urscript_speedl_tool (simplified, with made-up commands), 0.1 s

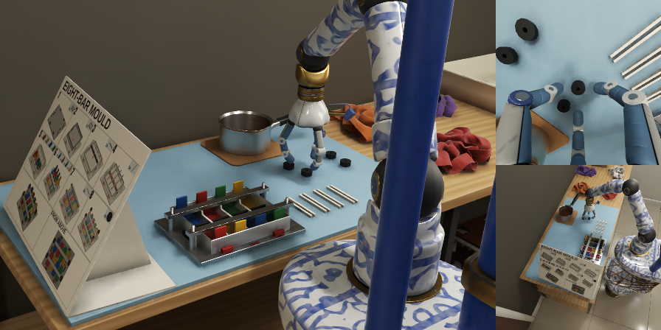R 161 646 1471, 1 100 0, -58 1 -81, 54, tips 0 -34 147, 31 17 146, -30 17 146. Base. Camera 701, 2 41 91, 100 -4 0

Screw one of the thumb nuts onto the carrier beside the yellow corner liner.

speedl(in_tool([0.009, 0.002, 0.072, 0.00, 0.00, 0.00]), a=5)
rq_move(173)
set_thumb([0.000, 0.024, 0.000])
set_index([-0.014, -0.007, 0.000])
set_middle([0.014, -0.007, 0.000])
set_base([0.000, 0.000, 0.00])
